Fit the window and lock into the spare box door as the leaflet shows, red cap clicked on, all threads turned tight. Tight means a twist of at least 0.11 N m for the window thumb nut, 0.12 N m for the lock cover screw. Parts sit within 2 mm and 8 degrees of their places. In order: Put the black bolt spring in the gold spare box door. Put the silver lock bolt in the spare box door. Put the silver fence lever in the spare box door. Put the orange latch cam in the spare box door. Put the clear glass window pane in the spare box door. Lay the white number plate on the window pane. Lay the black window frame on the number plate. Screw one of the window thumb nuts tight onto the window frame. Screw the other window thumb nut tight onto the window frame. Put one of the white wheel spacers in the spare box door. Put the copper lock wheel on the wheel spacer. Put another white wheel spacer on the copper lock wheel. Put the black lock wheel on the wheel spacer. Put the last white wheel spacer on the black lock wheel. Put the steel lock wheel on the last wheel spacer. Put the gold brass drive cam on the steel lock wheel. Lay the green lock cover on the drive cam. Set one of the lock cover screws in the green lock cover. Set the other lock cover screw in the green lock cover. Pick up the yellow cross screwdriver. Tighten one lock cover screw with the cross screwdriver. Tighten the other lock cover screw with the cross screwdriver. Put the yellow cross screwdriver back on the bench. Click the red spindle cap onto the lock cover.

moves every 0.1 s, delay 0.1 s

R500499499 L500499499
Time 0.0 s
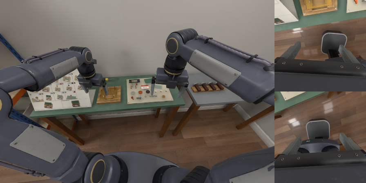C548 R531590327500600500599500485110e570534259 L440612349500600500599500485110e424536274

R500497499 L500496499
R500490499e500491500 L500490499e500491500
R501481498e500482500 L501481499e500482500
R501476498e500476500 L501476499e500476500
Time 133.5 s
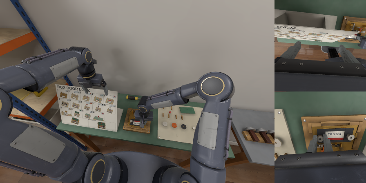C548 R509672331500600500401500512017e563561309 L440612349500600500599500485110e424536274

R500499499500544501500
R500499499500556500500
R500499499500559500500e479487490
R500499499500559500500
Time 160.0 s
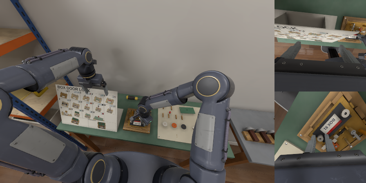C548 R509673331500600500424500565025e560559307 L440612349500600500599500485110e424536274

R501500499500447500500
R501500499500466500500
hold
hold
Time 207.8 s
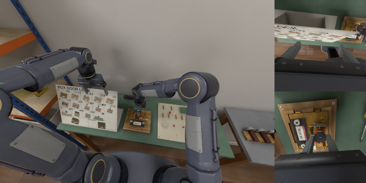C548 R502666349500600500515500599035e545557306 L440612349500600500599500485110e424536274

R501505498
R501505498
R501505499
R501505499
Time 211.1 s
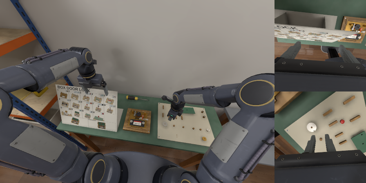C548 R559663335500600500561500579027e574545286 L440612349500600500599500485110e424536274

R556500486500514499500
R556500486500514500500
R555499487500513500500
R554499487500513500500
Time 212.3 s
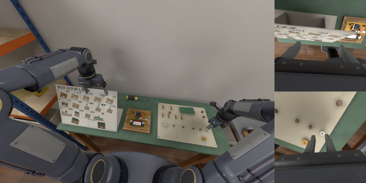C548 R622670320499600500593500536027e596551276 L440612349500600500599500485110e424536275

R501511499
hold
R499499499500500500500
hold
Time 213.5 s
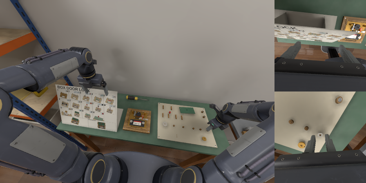C548 R622673320500600500594500535027e597553278 L440612349500600500599500485110e424536275

R500506499
R500512498
R499514498
R499511499
R499506499
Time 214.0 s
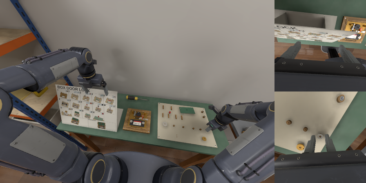C548 R622677319500600500594500535027e598555280 L440612349500600500599500485110e424536274

R500502499
hold
R500499500500500500482
hold
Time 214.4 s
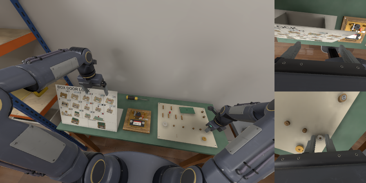C548 R622678319500600500594500535027e599556281 L440612349500600500599500485110e424536274

hold
hold
hold
hold
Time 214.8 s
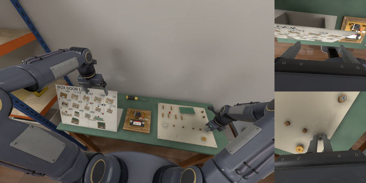C548 R622678320500600500594500535015e599556281 L440612349500600500599500485110e424536274

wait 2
R499492499
R499483499
R496470500501499500500
R491462501501498500500
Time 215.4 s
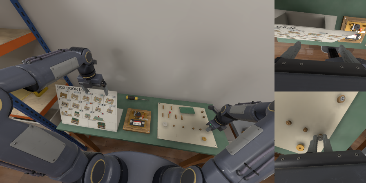C548 R622674319500600500593500535015e596552278 L440612349500600500599500485110e424536274

R477466504500495500500
R463478508499491500500
R452490510499488500500
R448496511500487500500
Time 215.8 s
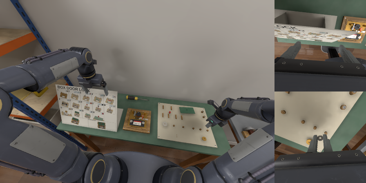C547 R614663322500600500591500542015e591547273 L440612349500600500599500485110e424536275

R445499511500487500500
R446500512500487501500
R445500512500486501500
R446500511501486500500
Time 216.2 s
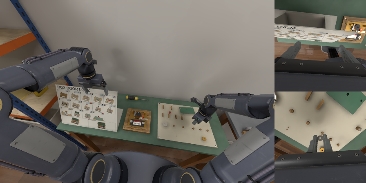C548 R589662328500600500580500560015e584544277 L440612349500600500599500485110e424536275

R446499511501486500500
R445499512500487500500
R445499512500487501500
R446500511500487501500e477502519
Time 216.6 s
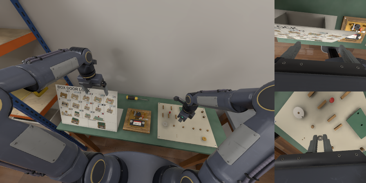C548 R567662333501600500567500574015e577544283 L440612349500600500599500485110e424536275

R447500511500487500500e475503519
R447499512500487500500
R446499512500486500500
R446499512500487501500
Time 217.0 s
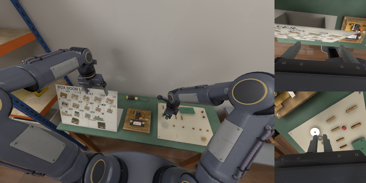C548 R545662338501600500552500586015e567546291 L440612349500600500599500485110e424536274

R446500511500487501500
R447500511501487501500
R446499511501486500500
R447499512501486500500
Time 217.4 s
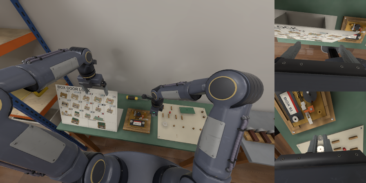C548 R523662343500600500534500594015e556550299 L440612349500600500599500485110e424536274

R451499511500488500500
R458500509500490501500
R472502505500493501500
R485505502500496500500
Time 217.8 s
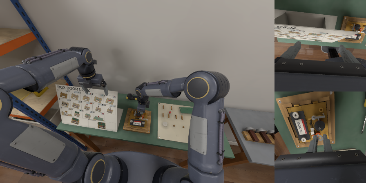C548 R504662348500600500518500598015e546555304 L440612349500600500599500485110e424536274

R495504501
hold
R501499499501500501500
hold
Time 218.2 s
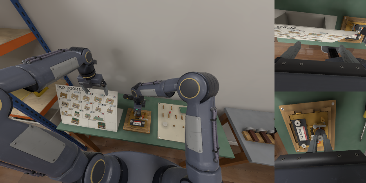C548 R501664349500600500516500599015e545556305 L440612349500600500599500485110e424536274

hold
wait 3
R502500499
hold
hold
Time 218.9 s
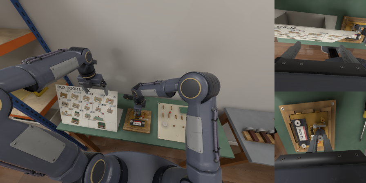C548 R501664349500600500516500599015e545556305 L440612349500600500599500485110e424536274

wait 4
R501501499
hold
R500501499
R500501499
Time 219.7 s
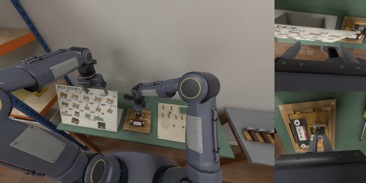C548 R502664349500600500516500599015e545556305 L440612349500600500599500485110e424536274

hold
R502501498
R502500499
R501500500
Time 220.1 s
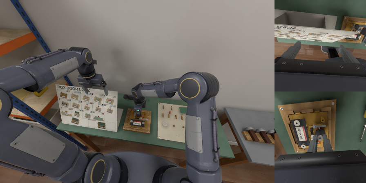C548 R502665348500600500516500599015e545557306 L440612349500600500599500485110e424536274

R500502500
R500504498
R501505498
R501505499
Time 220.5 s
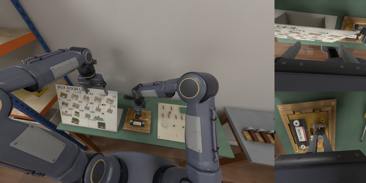C548 R501666349500600500516500599015e545557306 L440612349500600500599500485110e424536274

R501504499
R501504499
R501504499
R501505499
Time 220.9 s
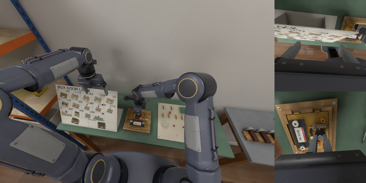C548 R501668348500600500516500599015e544558307 L440612349500600500599500485110e424536274

R501505499
R501504499
R501504499
R501504499
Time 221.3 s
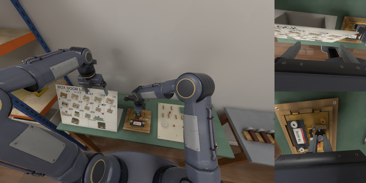C548 R502670349500600500516500599015e544559308 L440612349500600500599500485110e424536274

hold
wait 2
R501500499500500500510
R501500499500500500506
hold
